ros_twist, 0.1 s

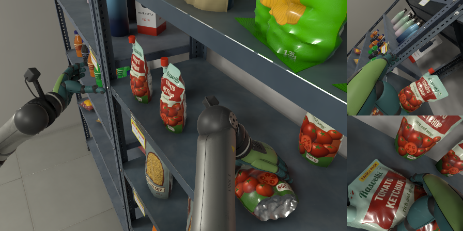R 680 71 1237, 2 7 -100, 97 -23 0, 96, tips 15 -14 122, 21 113 120, 3 102 125, -12 105 120, -28 115 95. L 438 481 1357, 99 10 -5, 10 -99 2, 96, tips 15 36 106, 21 -130 107, 4 -130 108, -12 -131 104, -30 -124 85. Camera 301 -336 1800, 33 74 -59, 91 -42 -2

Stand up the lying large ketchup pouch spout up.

right_twist: {linear: {x: 0.000, y: 0.000, z: 0.000}, angular: {x: 0.00, y: 0.00, z: 0.00}}
right_gripper: {position: 0.058}
right_thumb: {thumb_x: 0.006, thumb_y: 0.074, thumb_z: -0.002}
right_index: {index_x: -0.001, index_y: -0.034, index_z: 0.008}
right_middle: {middle_x: 0.005, middle_y: -0.018, middle_z: -0.003}
right_ring: {ring_x: 0.000, ring_y: -0.016, ring_z: 0.000}
right_little: {little_x: 0.000, little_y: 0.000, little_z: 0.000}
left_twist: {linear: {x: 0.000, y: 0.000, z: 0.000}, angular: {x: 0.00, y: 0.00, z: 0.00}}
left_gripper: {position: 0.096}
left_thumb: {thumb_x: 0.000, thumb_y: 0.000, thumb_z: 0.000}
left_index: {index_x: 0.000, index_y: 0.000, index_z: 0.000}
left_middle: {middle_x: 0.000, middle_y: 0.000, middle_z: 0.000}
left_ring: {ring_x: 0.000, ring_y: 0.000, ring_z: 0.000}
left_little: {little_x: 0.000, little_y: 0.000, little_z: 0.000}
